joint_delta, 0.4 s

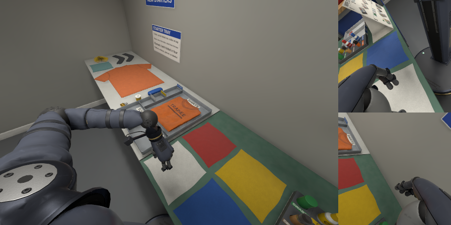R joints 110 78 -69 133 -90 96 -125, 390 -289 462, 0 0 -100, 100 0 0, 96, tips 15 -12 123, 21 106 124, 4 106 125, -13 107 122, -28 104 102. L joints 58 60 -78 123 94 -68 -56, 331 172 145, 1 13 -99, 39 91 12, 50, tips 15 -14 124, 24 -79 125, 6 -79 125, -10 -40 66, -21 -39 59. Torso joints 800. Base. Head 24 44. Camera 125 33 695, 66 29 -69, 41 -91 0

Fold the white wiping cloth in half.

R498502499502498497500500 L518533462510582532372501t500501500i500500500r500500500l499500500 T502 B500500500 E500500
